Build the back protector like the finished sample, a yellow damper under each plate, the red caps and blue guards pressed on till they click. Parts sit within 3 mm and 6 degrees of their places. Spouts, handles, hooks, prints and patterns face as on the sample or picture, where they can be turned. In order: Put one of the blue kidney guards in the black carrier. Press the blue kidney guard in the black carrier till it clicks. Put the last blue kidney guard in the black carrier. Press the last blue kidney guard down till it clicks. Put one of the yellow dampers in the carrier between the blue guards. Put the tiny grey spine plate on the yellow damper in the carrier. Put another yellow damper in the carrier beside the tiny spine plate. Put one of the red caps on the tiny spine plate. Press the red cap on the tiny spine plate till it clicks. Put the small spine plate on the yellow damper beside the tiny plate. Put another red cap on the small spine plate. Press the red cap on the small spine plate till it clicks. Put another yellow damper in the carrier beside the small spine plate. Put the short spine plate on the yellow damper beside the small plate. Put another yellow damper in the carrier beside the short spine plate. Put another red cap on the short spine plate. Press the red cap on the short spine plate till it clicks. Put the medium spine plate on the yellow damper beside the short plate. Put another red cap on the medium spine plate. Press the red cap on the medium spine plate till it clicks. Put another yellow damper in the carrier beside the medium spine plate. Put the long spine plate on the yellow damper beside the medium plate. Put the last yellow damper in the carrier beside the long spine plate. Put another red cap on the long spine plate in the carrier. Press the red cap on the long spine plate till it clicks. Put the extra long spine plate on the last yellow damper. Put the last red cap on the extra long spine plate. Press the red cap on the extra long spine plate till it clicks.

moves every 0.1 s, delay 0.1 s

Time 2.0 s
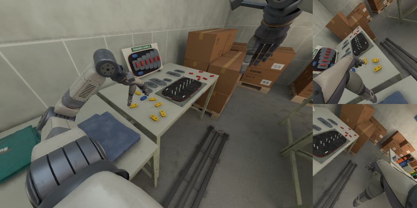C538 R582533348500600500565500576096t515488623i521606624m504606625r487607622l472604602e591512255 L477577358500600500435500424096t515512623i521394624m504394625r487393622l472396602e399580323 E541539

hold
B501500501
B503500504
B507500509
B511500513
B514500517
B517499521
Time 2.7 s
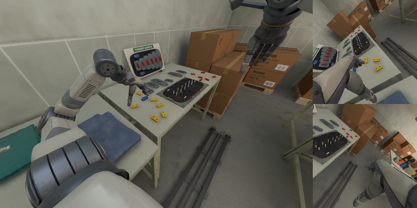C538 R582533348500600500565500576096t515488623i521606624m504606625r487607622l472604602e591512255 L478577358500600500435500424096t515512623i521394624m504394625r487393622l472396602e399580323 E541539

B521498526
B526498530
B529498533
B533497536
B536495540
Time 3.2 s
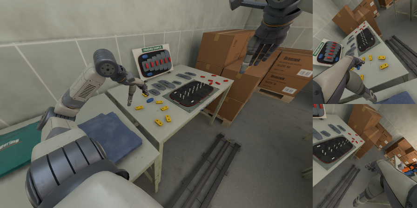C538 R582533348500600500565500576096t515488623i521606624m504606625r487607622l472604602e591512255 L477577358500600500435500424096t515512623i521394624m504394625r487393622l472396602e399581323 E541539

B540493544
B544491547
B547489550
B550486552
B553483554
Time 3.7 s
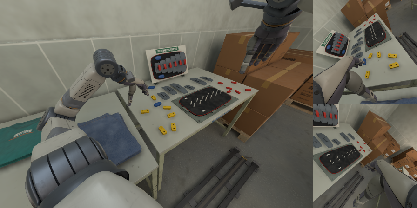C538 R582533348500600500565500576096t515488623i521606624m504606625r487607622l472604602e591512255 L477577358500600500435500424096t515512623i521394624m504394625r487393622l472396602e399581323 E541539

B556480557
B558476560
B559472561
B560468563
B561464564
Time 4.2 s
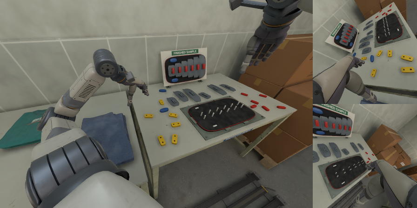C538 R582533348500600500565500576096t515488623i521606624m504606625r487607622l472604602e591512255 L477577358500600500435500424096t515512623i521394624m504394625r487393622l472396602e399581323 E541539

B560461564
B559457565
B557454565
B555451566
B552448566
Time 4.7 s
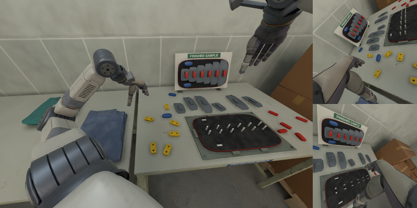C538 R582533348500600500565500576096t515488623i521606624m504606625r487607622l472604602e591512255 L477577358500600500435500424096t515512623i521394624m504394625r487393622l472396602e399581323 E541539

B549446564
B546444564
B543443564
B538443563
B533444561
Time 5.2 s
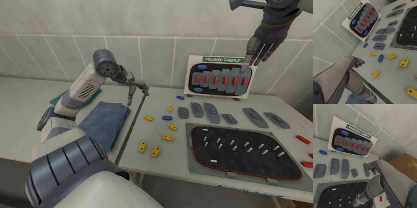C538 R582533348500600500565500576096t515488623i521606624m504606625r487607622l472604602e591512255 L477577358500600500435500424096t515512623i521394624m504394625r487393622l472396602e399581323 E541539

B530446558
B526447556
B522448554
B518450552
B515454549
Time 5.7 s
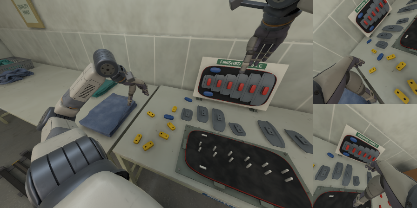C538 R582533348500600500565500576096t515488623i521606624m504606625r487607622l472604602e591512255 L477577358500600500435500424096t515512623i521394624m504394625r487393622l472396602e399581323 E541539

B513457546
B509460543
B507464539
B506469536
B504472533
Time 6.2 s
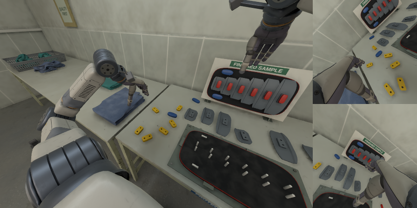C538 R582533348500600500565500576096t515488623i521606624m504606625r487607622l472604602e591512255 L477577358500600500435500424096t515512623i521394624m504394625r487393622l472396602e399581323 E541539

B503475529
B502479524
B501482520
B501486516
B501490512
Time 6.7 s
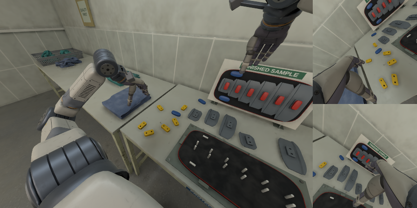C538 R582533348500600500565500576096t515488623i521606624m504606625r487607622l472604602e591512255 L477577358500600500435500424096t515512623i521394624m504394625r487393622l472396602e399581323 E541539

B500494508
hold
hold
hold
hold
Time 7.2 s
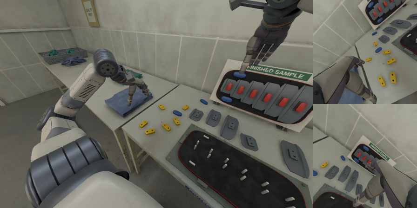C538 R582533348500600500565500576096t515488623i521606624m504606625r487607622l472604602e591512255 L477577358500600500435500424096t515512623i521394624m504394625r487393622l472396602e399580323 E541539

hold
hold
hold
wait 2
E486502
E459505
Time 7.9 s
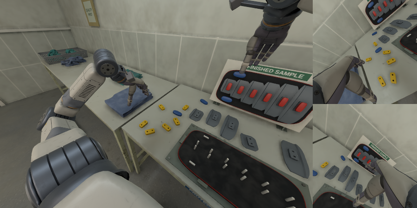C538 R582533348500600500565500576096t515488623i521606624m504606625r487607622l472604602e591512255 L477577358500600500435500424096t515512623i521394624m504394625r487393622l472396602e399580323 E541539

E425509
E395512
E379514
E379514
E397512
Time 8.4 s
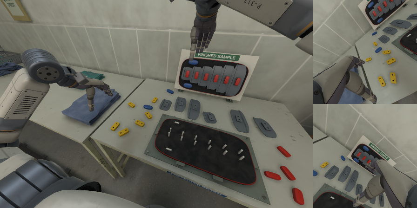C541 R529532371500600500530500595096t515488623i521606624m504606625r487607622l472604602e574511288 L429576339500600500470500405096t515512623i521394624m504394625r487393622l472396602e371579276 E518541

E429508
hold
hold
hold
hold
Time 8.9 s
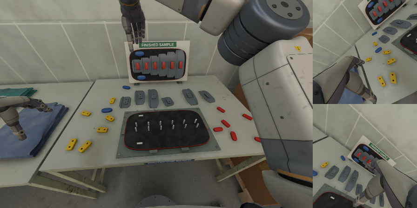C544 R475531372500600500493500600096t515488623i521606624m504606625r487607622l472604602e547510312 L394575305500600500507500400096t515512623i521394624m504394625r487393622l472396602e363579225 E496544

hold
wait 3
Li501500500r500511501l500502501
Li502500500m501500500r500542494l502524507
Li502500500m502500500r502563467l506554496
Lr503549448l507560468
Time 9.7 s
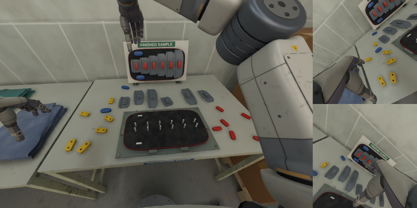C544 R474531372500600500492500600096t515488623i521606624m504606625r487607622l472604602e547510312 L394575305500600500508500400096t515512623i523395624m505394625r487425619l473413608e363579225 E496544

Lr502521458l504536455
Ll501510466
Ll500500487
Lr500500498
Lr500500498l501500498
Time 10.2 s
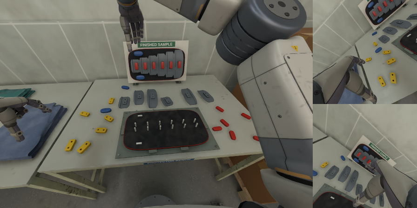C544 R474531372500600500492500600096t515488623i521606624m504606625r487607622l472604602e547510312 L394575305500600500508500400096t515512623i523394624m506394625r490461570l478462563e363579225 E496544

Ri501500500r500489501l500498501 Lr500500498
Ri502500500m501500500r500458494l502476507 Lr500500498
Ri502500500m502500500r502437467l506446496 Ll500499499
Rm502500500r503451448l507440468
Rr502479458l505464455 Lr500499499l500499499
Rl501490466
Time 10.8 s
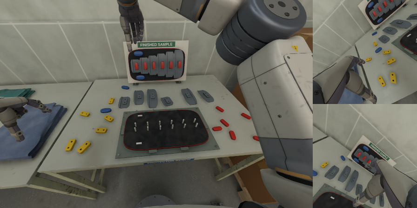C544 R474531372500600500492500600096t515488623i523605624m506606625r489542589l477548596e547510312 L394575305500600500508500400096t515512623i523394624m506394625r490461567l479461561e363579225 E496544

Rl500501485
Rr500500498
Rr500500498l500501497
R498501500500500502500r500500498
R495502500499501505500r500500498
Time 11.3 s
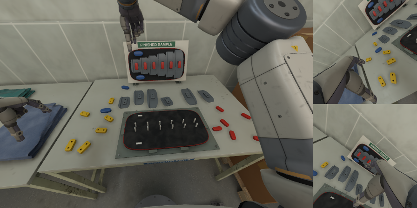C544 R474531372500600500492500600096t515488623i523606624m506606625r490539569l478539561e547510312 L394575305500600500508500400096t515512623i523394624m506394625r490460566l479461560e363579225 E496544

R492502500498501509500e504501501
R488502499497502512500r500501499l501500500e506501501
R485502498496503515500r500501499e508502501
R482503497495503519500e510504503
R480502496493504523500e512505504
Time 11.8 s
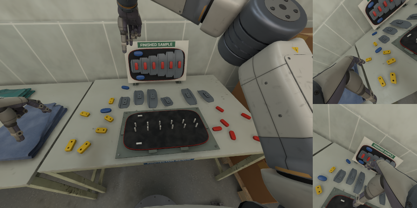C544 R468532371482598496495503600096t515488623i523606624m506606625r490540567l479539560e549511313 L393575305500600500508500400096t515512623i523394624m506394625r490460566l479461560e363579225 E496544

R478499495491505526500e513506504
R477496493488507529500e514507505
R477493492484508531500e515507504
R478489491481509534500e517508504
R480484491477510536500e518509504
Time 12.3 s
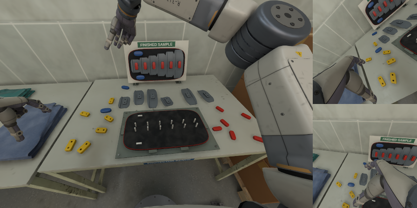C544 R454530367437576483500522598096t515488623i523606624m506606625r490540567l479539560e556514315 L394575305500600500508500400096t515512623i523394624m506394625r490460566l479461560e363579225 E496544

R483480490472511538500e519510504
R487475491468511539500e519511504
R492470492462511541500e520513504
R497466494456510543500e520515504
R502465496450509544500e518516504
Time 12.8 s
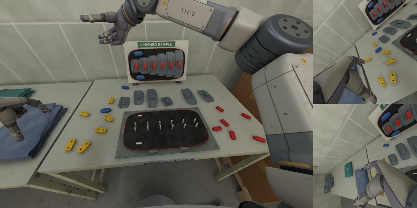C544 R445516362403505478487567573096t515488623i523606624m506606625r490540567l479539560e566520317 L394575305500600500508500400096t515512623i523394624m506394625r490460566l479461560e363579225 E496544

R507467500445507544500e516517504
R511471504442505543500e513517504
R514479508441502540500e510519505
R514488510441500537500
R514497512442499534500
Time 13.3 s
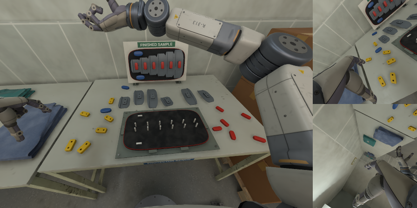C544 R450497365431434529430572496096t515488623i523606624m506606625r490540567l479539560e573528319 L394575305500600500508500400096t515512623i523394624m506394625r490460566l479461560e363579225 E496544

R513507512442499531500
R511516511442498529500
R509525508442499527500
R508534505442499524500
R506540500444500521500e501519503
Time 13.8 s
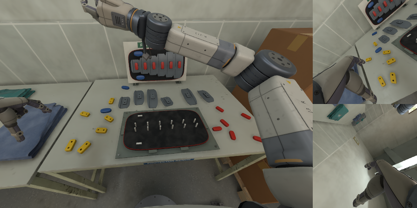C544 R458503373461472588410491457096t515488623i523606624m506606625r490540567l479539560e576537321 L394576305500600500508500400096t515512623i523394624m506394625r490460566l479461560e363579225 E496544

R505545495445501518500
R505547490448502514500
R507547487451503511500
R510548486453505508500
R514548487456507504500e505517500
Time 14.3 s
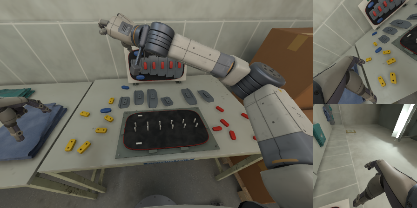C544 R461530370461549578422438499096t515488623i523606624m506606625r490540567l479539560e577546322 L394575305500600500508500400096t515512623i523394624m506394625r490460566l479461560e363579225 E496544

R520548491460509500500e507516499
R528548497464510496500e508515498
R536546503469510492500e511515497
R542543509475509489500e512516496
R545540513480507488500e514512495
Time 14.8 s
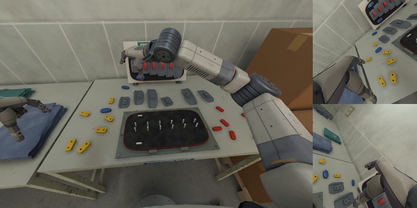C544 R474557365472590533426458552096t515488623i523606624m506606625r490540567l479539560e582555321 L394575305500600500508500400096t515512623i523394624m506394625r490460566l479461560e363579225 E496544

R545536514484506488500e513510495
R543531513487504488500e512509495
R538525510489503489500e508509496
R531519508491502492500
R523514505494501494500
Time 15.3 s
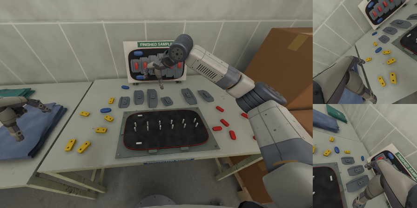C544 R498576370494600506427491567096t515488623i523606624m506606625r490540567l479539560e588561318 L393575305500600500508500400096t515512623i523394624m506394625r490460566l479461560e363578225 E496544

R515509503496500496500
R507504501
hold
hold
hold
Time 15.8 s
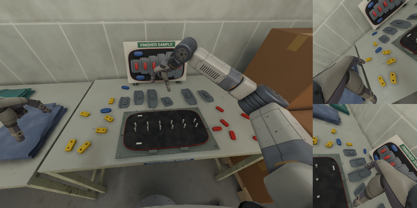C544 R505580371500600500427500568096t515488623i523606624m506606625r490540567l479539560e590562318 L394576305500600500508500400096t515512623i523394624m506394625r490460566l479461560e363579225 E496544

Le501503504
Le502509507
Le503512510
Le504513512
Le505514514
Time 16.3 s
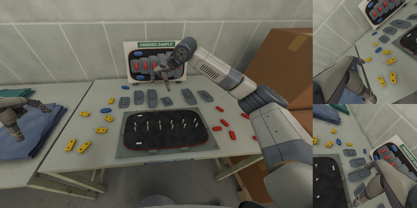C544 R505580371500600500427500568096t515488623i523606624m506606625r490540567l479539560e590562318 L394575305500600500508500400096t515512623i523394624m506394625r490460566l479461560e364582227 E496544

R500502500t500505501i500493501m500494500 L501501502500501500500t500495501i500507501m500505500e505513513
R500510500t500512501i500485501m500488500 L503506510500506500500i500508501e501503506
R500519500t500513501m500488500 L505511520500512500500t500495501i501507501m500505500e498495501
R500530500t500506500i501496500m500495500 L507515527500516500500t500495500m500505500
R500538501t500504500i501498500m500495500 L509517530500518500500t500498501i500501500m500501500
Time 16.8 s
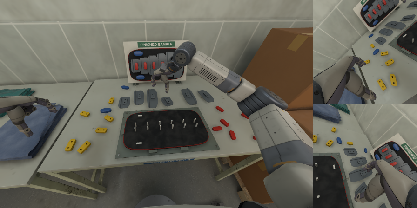C544 R505586371500600500427500568077t515500624i523591625m506594625r490540567l479539560e591564317 L395579310500600500496500400090t515507624i524403626m506399625r490460566l479461560e365585232 E496544

R500542501t500511501i500494500m500495500r500500499l500500499 L510518531500520500500t500487502i499506501m500506501r500500498l500500499
R500541500t500502500i500499500m500497500l500499500 L509517532501520500500t500499500i500499500m500501500r500500499
R500533500i500501500 L508517532501519500500t500486501i500505501m500508500r500500498l500500499
R500525500l500500501 L509518532501519499500t501473499i499513501m500514499r500500497l501500497e503501526
R500513500 L509517532501519499500t502466497i499517500m500517498e509516533
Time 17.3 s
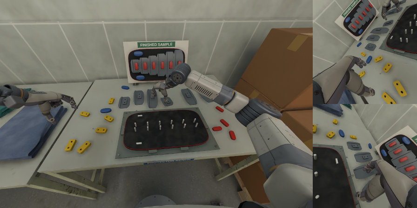C544 R505605371500600500427500568071t515504625i524590626m506590625r490540566l479539559e592574314 L399588327499600499461499408071t515494626i524408627m506407626r490460565l478461559e363577237 E496544

L509518532501519500500t500515498i500493498m501493500r500500502l500500501
L509517532501519500500t499528499r500500502l500500502
L510517532500520500500i501487499r500500502
L509517531500519500500r500500501l500500501
L509518531501519500500
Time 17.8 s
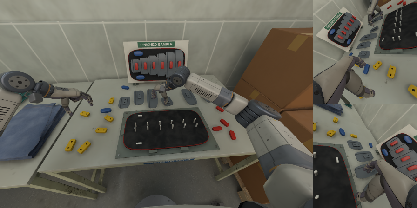C544 R505607371500600500427500568072t515503624i524590625m506590625r490540566l479539560e593576314 L404597344500600499431500427082t515501625i524404625m507404625r490460565l479461559e370586257 E496544

L509518531501519500500e518503534
L509518531500519500500e519499535
L509519530500519500500
L509520529501519500500
L508522528501519501500
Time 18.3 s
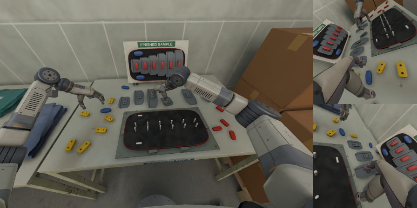C544 R505607371500600500427500568072t515503624i524590625m506590625r490540566l479539560e593576314 L409607360501600499410500456084t515503624i524404625m507404625r490460566l478461559e380588276 E496544

L507524526501519501500
L505525520501518500500
L504524514500515500500
L502515507500509501500
L500505502
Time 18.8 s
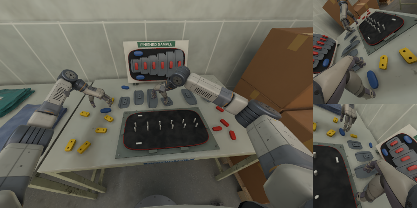C544 R505607371500600500427500568072t515503624i524590625m506590625r490540566l479539560e593576314 L412620371500600499401500486084t515503624i524404625m507404625r490460566l478461559e393585292 E496544

hold
hold
L501514501500499500500
R500501501 L502527503
L501529502500499499500
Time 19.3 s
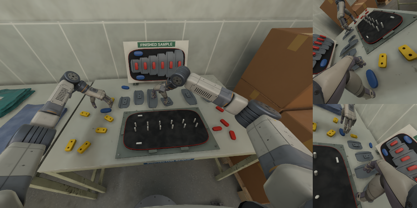C544 R505607371500600500427500568072t515503624i524590625m506590625r490540566l479539560e593576314 L412624372500600500401500486084t515503624i524404625m507404625r490460566l478461559e395585293 E496544

L500521501t500494500i500506500m500506500
L500513499t500488500i500512500m500512500
L501507500t500488500i500511500m500512500
L500504500500500501500t500489500i500510500m500512500
Lt500495500i499500500m500499500
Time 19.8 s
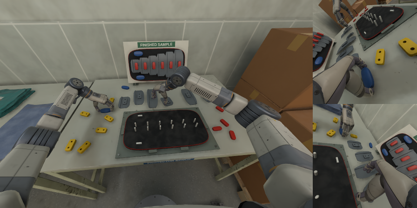C544 R505607372500600500427500568072t515503624i524590625m506590625r490540566l479539560e592576314 L413631372501600500401501485067t515495624i524413626m507413625r490460566l478461559e396589293 E496544

Lt501490500i499502500m499501500r500499498l501500498
Lt501485500i499504500m499503500r500500497
Li500506500r500500497l501500497
L499503500t501484500i500509500m500508500r500500497
L499502500t501485499m500508499r500500497l501500498
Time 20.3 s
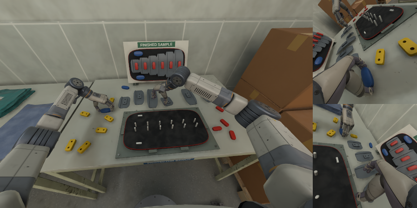C544 R505607371500600500427500568072t515503624i524590625m506590625r490540566l479539560e592576314 L412631372500600500401500486066t515493624i524413625m506412625r490460563l479461557e396589293 E496544

L499499500i499509500r500500497l500500498
L500495500
L500482500r500499497l500500498
L503469498
L512463488r500499498l500499498
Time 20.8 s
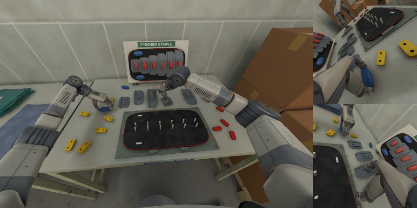C544 R505607371500600500427500568072t515503624i524590625m506590625r490540566l479539560e593576314 L413626372500600500401500485065t515493624i524413626m506413625r490460559l479461554e396588293 E496544

L523466478500501500500
L531477470r499499499
L537488465e487515478
L540496463500501499500r500499499l500499499e489516478
L540499463
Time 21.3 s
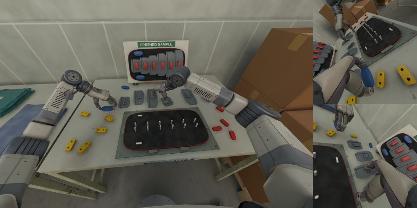C544 R505608371500600500427500568072t515503624i524590625m506590625r490540566l479539560e593576314 L427614358499600501401499486065t515493624i524413626m506413625r490458557l478459552e390591285 E496544

L541500463499501499500
L541500463
L540501463
L540501463500501500500
L540500463
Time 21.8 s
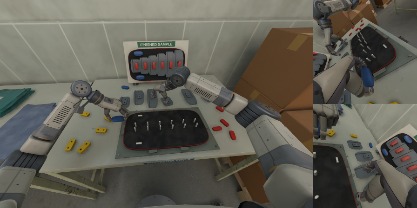C544 R505608371500600500427500568072t515503624i524590625m506590625r490540566l479539560e593576314 L449614338500600500401500488065t515493624i524413626m506413625r490458556l478459551e388599276 E496544

L540500463499501499500
L540500463499501499500
L539501464
L536507466500501500500
L532515470
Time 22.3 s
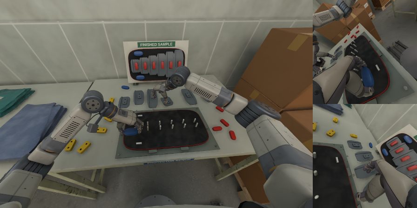C544 R505607371500600500427500568072t515503624i524590625m506590625r490540566l479539560e593576314 L471614319500600500401500489065t515493624i524413626m506413625r490458556l478459551e391605274 E496544

L520521481
L509523492500501499500
L502516499
L500506500
hold
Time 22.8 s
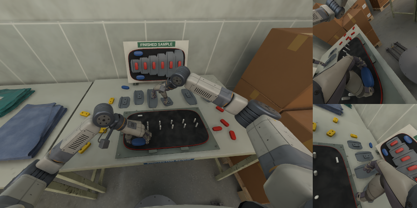C544 R505607371500600500427500568072t515503624i524590625m506590625r490540566l479539560e593576314 L478623312500600500400500491065t515493624i524413626m506413625r490458556l478459551e394611271 E496544

hold
L499502500
L499505501
L500506501
L500505500
L500505499
